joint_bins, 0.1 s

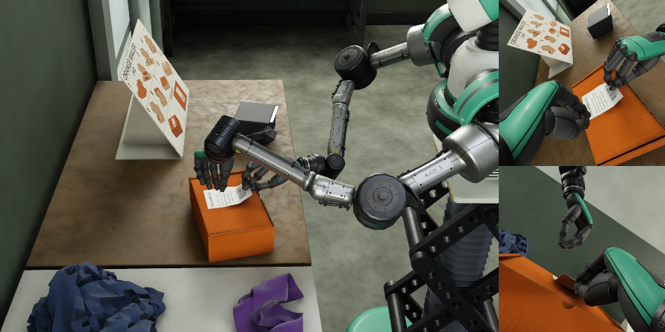R joints 64 25 -107 97 -49 -69 118, 534 53 104, 82 27 -50, 47 16 87, 0, tips 17 41 123, 20 51 126, 4 52 124, -12 46 121, -27 49 110. L joints 64 28 -43 66 80 -81 -47, 591 134 162, -1 0 -100, -32 95 0, 0, tips 15 -41 123, 21 -51 125, 5 -49 124, -13 -51 122, -27 -53 109. Torso joints 330. Base. Camera 459 1320 1011, 5 -83 -56, -100 -6 1

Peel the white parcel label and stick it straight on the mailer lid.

128 128 128 128 128 129 128 0 128 128 128 128 128 128 128 128 128 128 128 128 128 128 128 127 122 126 126 124 132 130 1 128 128 128 128 128 128 128 128 128 128 128 128 128 128 128 128 128 128 128
